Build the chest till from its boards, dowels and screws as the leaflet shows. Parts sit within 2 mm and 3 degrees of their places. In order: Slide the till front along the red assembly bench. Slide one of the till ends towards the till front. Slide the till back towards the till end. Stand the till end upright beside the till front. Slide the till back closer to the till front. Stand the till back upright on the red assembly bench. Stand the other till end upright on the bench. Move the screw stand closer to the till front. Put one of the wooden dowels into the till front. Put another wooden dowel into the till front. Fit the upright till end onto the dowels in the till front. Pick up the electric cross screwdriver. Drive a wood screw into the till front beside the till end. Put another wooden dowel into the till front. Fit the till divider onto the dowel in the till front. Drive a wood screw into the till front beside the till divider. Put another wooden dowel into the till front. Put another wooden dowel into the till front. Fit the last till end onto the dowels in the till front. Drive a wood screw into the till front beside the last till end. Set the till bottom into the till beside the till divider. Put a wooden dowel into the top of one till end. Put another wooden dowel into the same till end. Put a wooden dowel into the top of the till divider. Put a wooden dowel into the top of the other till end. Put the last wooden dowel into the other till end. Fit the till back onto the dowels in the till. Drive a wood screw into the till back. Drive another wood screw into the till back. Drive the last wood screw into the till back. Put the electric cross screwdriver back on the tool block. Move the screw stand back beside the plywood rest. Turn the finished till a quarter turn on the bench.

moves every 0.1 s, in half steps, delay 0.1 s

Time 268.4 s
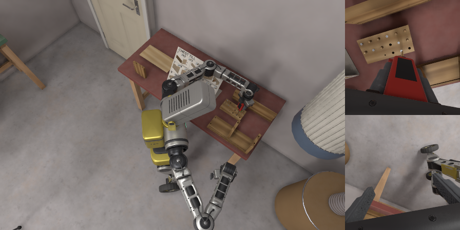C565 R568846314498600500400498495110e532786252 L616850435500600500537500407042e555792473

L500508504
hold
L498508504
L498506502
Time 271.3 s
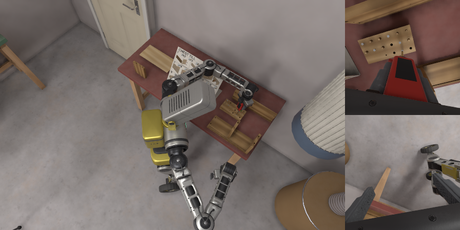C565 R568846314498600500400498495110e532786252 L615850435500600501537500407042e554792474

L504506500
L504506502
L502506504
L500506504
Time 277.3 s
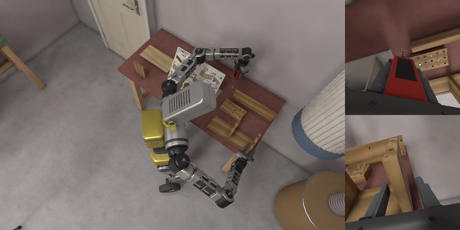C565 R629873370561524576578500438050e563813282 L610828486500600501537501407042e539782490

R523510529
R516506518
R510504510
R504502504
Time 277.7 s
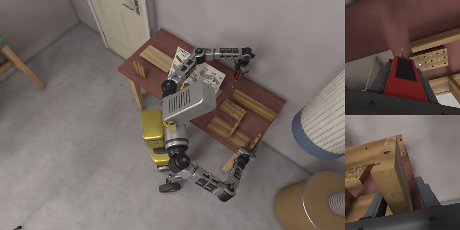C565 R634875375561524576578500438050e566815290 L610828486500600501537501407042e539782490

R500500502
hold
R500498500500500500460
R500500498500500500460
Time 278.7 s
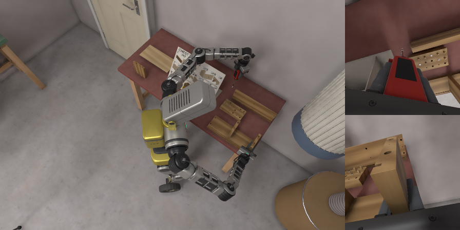C565 R634875376561524576578500437018e566816290 L610828486500600501537501407042e539782490

R500456500e502474484
R500446502504500502500e500472480
R498438504
R496450504
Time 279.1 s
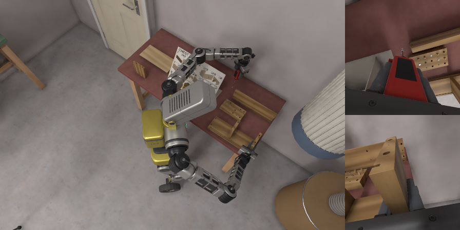C565 R634868375561525575578496438019e566811287 L610828486500600501537501407042e539782490

R496466504
R498482502
hold
hold
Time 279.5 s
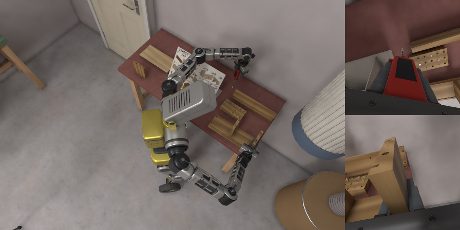C565 R634861376561525575578497438019e566808285 L610828486500600501537501407042e539782490

R496494502508500506500
hold
R496494502508500506500
hold
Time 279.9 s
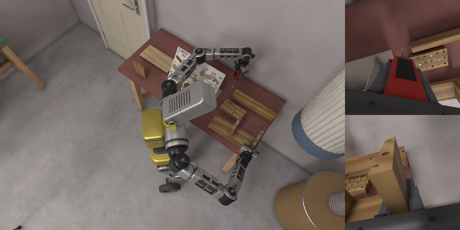C565 R635861376561525575578498438019e566809285 L610828486500600501537501407042e539782490

R496494500508500506500
hold
hold
hold
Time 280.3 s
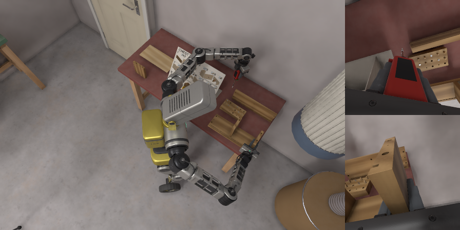C565 R634861376560524576578500438019e566809285 L610828486500600501537501407042e539782490

hold
R494494502
R492492504
hold
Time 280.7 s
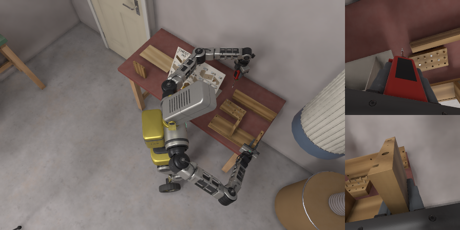C565 R634861376560524576578500438019e566809284 L610828486500600501537501407042e539782490

R496492502506500506500
hold
hold
hold
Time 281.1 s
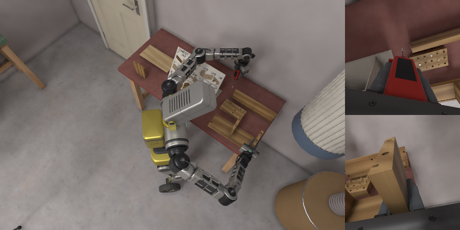C565 R634861376560525576578500438019e566808284 L610828486500600501537501407042e539782490

hold
R494496502512500512500
R490498504520502522500
R484502508531502537500
R478504514541500547500
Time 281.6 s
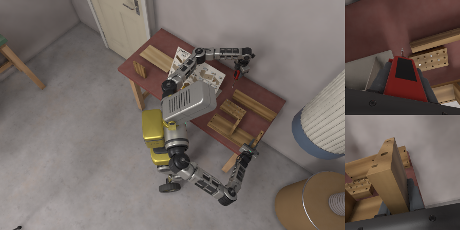C565 R633861376559525577578508438019e566809284 L610828486500600501537501407042e539782490

R470502521547500553500
R465500527547502557500
R455502533547502559500
R449502539547502559500
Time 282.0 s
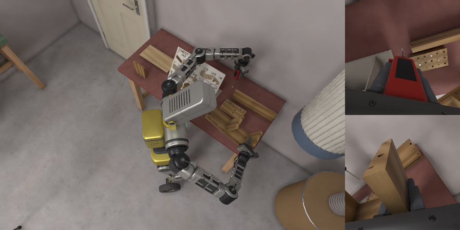C565 R626863381549520585565557449021e567809287 L610828486500600501537501407042e539782490

R443502543547502557500
R439502547547500557500
R437502549547500555500
R437504549545500555500
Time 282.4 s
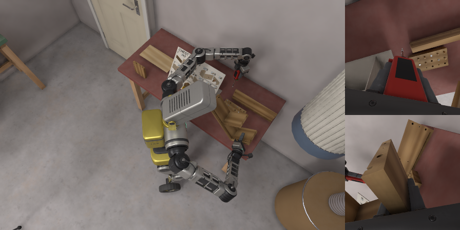C565 R614864391544510589533591473021e567815291 L610828486500600501537501407042e539782490

R433502553545498555500e495534528
R433502553545498555500e493538532
R431502553545500555500e487546534
R433502553545500555500
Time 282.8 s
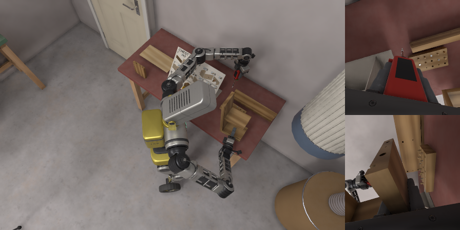C565 R599866403542498591494600505018e565824298 L610828486500600501537501407042e539782490

R431504555543498553500
R435502549543500551500
R439502547541500549500
R445504545539500547500
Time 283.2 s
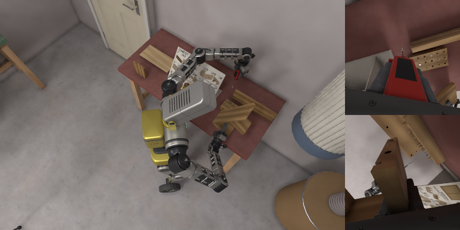C565 R584867414546485588454581537018e558837307 L610828486500600501537501407042e539782490

R451504541535498545500
R453506535533498541500
R461504529533498539500
R469504523535498541500
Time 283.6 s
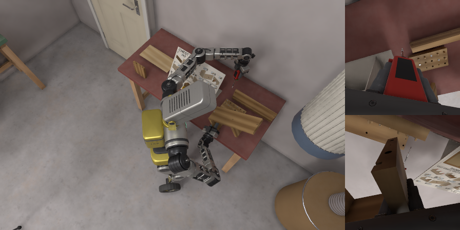C565 R575869422552479583432549555018e552844314 L610828486500600501537501407042e539782490

R482506516531498539500
R488510510525498531500
R494514506516500516500
R496516502506500506500
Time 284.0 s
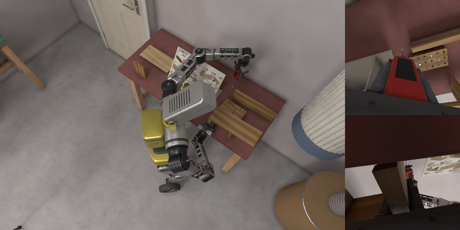C565 R571872425559476577422504562018e545849322 L610828486500600501537501407042e539782490

R498512502
R500510500
hold
hold
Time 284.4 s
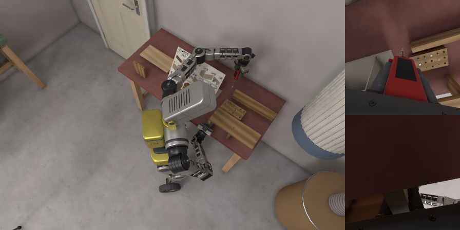C565 R570874426560476577421501562018e544850323 L610828486500600501537501407042e539782490

hold
L496478488
L495452474
L497418460
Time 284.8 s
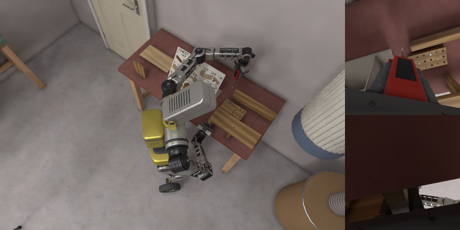C565 R570874426560477577421501562018e544850323 L609823483500600501537501407042e539780490

L497398446
L495398432
L492414420e515452474
L488442400e513452474
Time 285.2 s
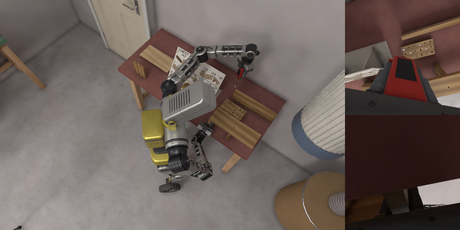C565 R570874426560477577421501562018e544850323 L608803468500600501537501407042e542771485

L487468382e513458472
L487488376e519470468
L487498374e527484463
L487500374498498500500e533490455
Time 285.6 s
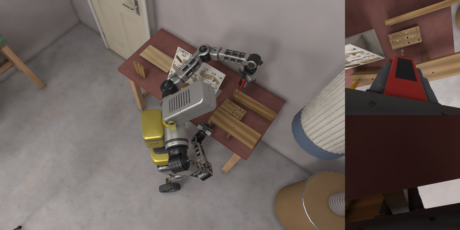C565 R570874426560477577421501562018e544850323 L606799445500600501537501407042e545765480

L487498374e535488447
L485496374e533484441
L485500378
L486518390
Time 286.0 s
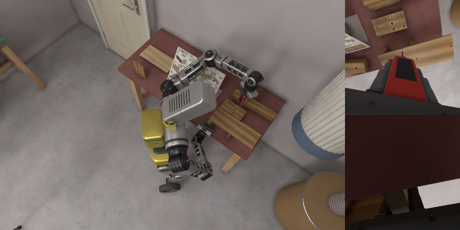C565 R570874426560476577421501562018e544850323 L602799414500600501538501407042e555762465

L490536408
L493542438
L495536464
L496522484
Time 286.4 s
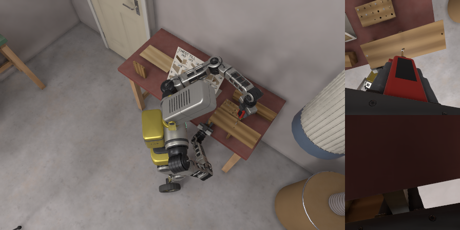C565 R570874426560477577421501562018e544850323 L601807399500600501538501407042e559764457

L500508496
hold
L500498500
hold
hold
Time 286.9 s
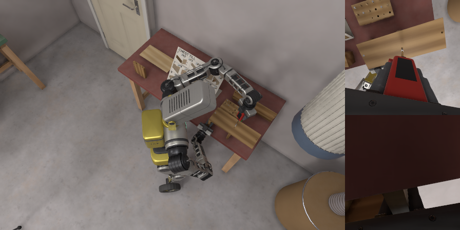C565 R570874426560477577421501562018e544850323 L601809398500600501538501407042e560766456

hold
L498502500
L498508498500502500500
L496512498
L496514498
L498514498
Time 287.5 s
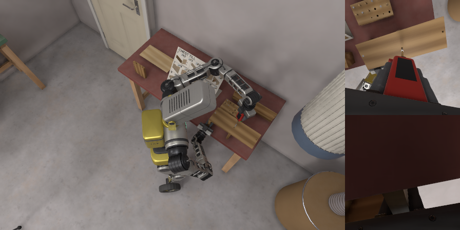C565 R570874426560477577421501562018e544850323 L600812397500600501537501407042e560767457

L500514500
L500512500e498500504
L500512500
L500508500
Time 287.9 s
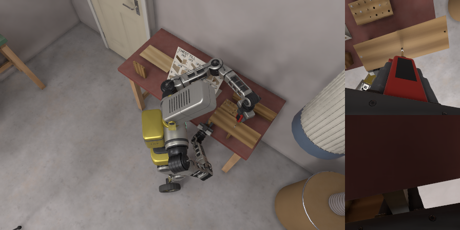C565 R570874426560477577421501562018e544850323 L600815397500600501537501407042e560768457

L500504500
hold
hold
L498498500
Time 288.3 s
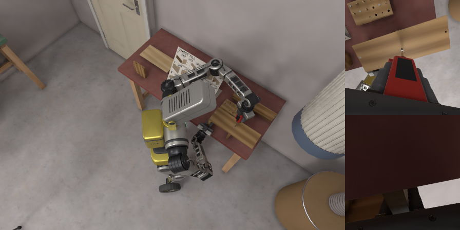C565 R570874426560477577421501562018e544850323 L600816397500600501537501407042e560768457

L498504500
L500510500
L500512500
L500510498
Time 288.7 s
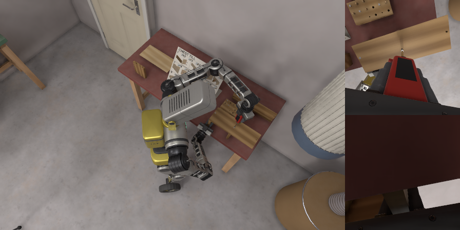C565 R570874426560477577421501562018e544850323 L600818397500600501537501407042e560769457

L500510498
L498516500
L500522500
L500526500
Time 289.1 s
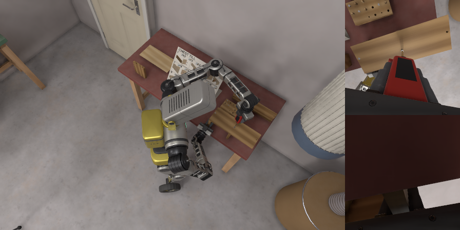C565 R570874426560477577421501562018e544850323 L600819397500600501537501407042e560770457

L500528500
L500532500
L500532500
hold
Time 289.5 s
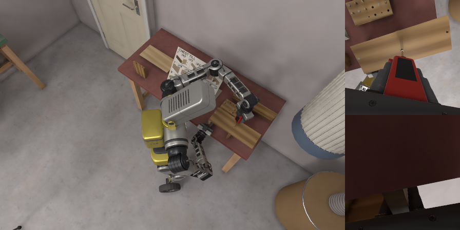C565 R570874426560477577421501561018e544849323 L600819397501600501537500407042e561770457

L502534498
hold
hold
hold
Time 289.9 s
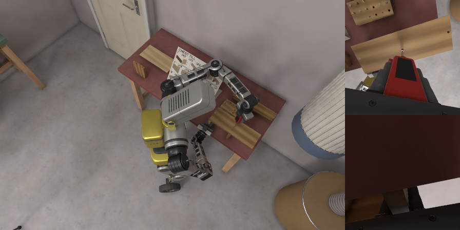C565 R570874426560477577421501562018e544850323 L600819397500600502537502407042e561770457

L502532500
L502532498
L502532498
L502532498
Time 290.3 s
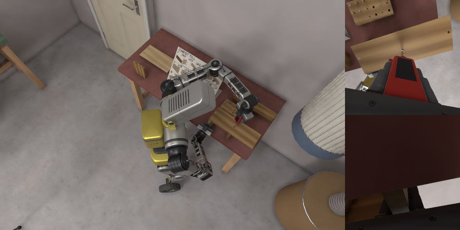C565 R570874426560477577421501562018e544850323 L600820398500600502537501407042e561770457

L502532498
L502534498
hold
hold
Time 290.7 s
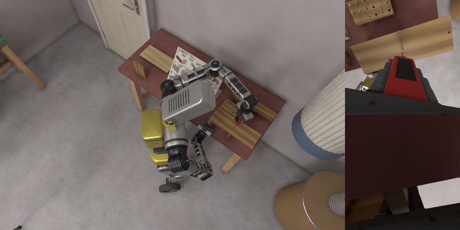C565 R570874426560477577421501561018e544850323 L600820398500600502538502407042e561770457

hold
L502532498
L500534498
hold
